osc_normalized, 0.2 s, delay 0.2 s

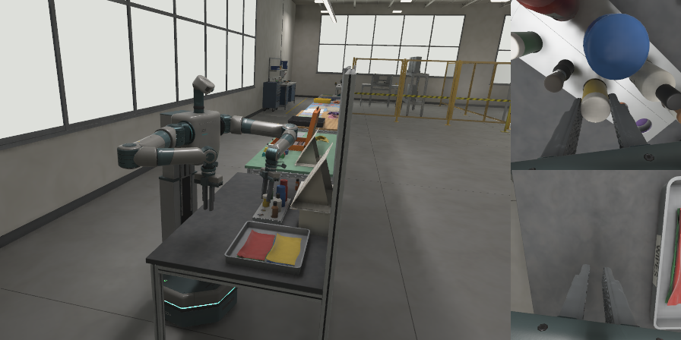R 438 -426 158, 0 0 -100, 100 9 -1, 20. L 516 14 80, -6 -12 -99, 89 -45 0, 40. Base. Camera 1399 -1708 832, -46 84 -29, 87 49 3

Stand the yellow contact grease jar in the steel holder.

[0.000, 0.000, 0.000, 0.000, 0.000, 0.000, 0.68, 0.001, -0.002, -0.020, 0.000, 0.000, 0.000, 0.47, 0.000, 0.000, 0.000]
